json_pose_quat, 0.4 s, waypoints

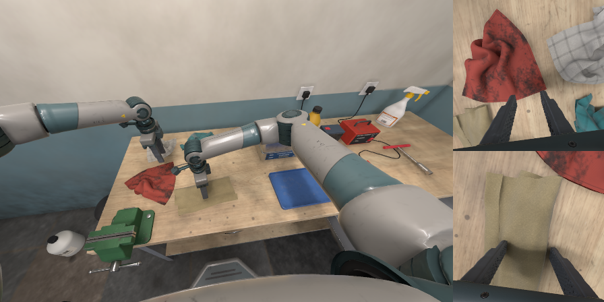R 496 51 924, -1 0 -100, 99 16 -1, 83. L 642 234 1020, 0 0 -100, 100 1 0, 46. Base. Head -8 48. Camera 135 -9 1581, 66 -9 -75, -14 -99 0
{"right": {"position": [0.496, 0.051, 0.924], "rotation": [0.001, -0.649, -0.761, 0.004], "gripper": 0.083}, "left": {"position": [0.642, 0.234, 1.020], "rotation": [0.001, 0.703, 0.711, -0.003], "gripper": 0.046}, "base": [0.000, 0.000, 0.000], "head": [-0.140, 0.839]}

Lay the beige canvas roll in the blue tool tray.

{"right": {"position": [0.496, 0.051, 0.923], "rotation": [0.000, -0.649, -0.761, 0.004]}}
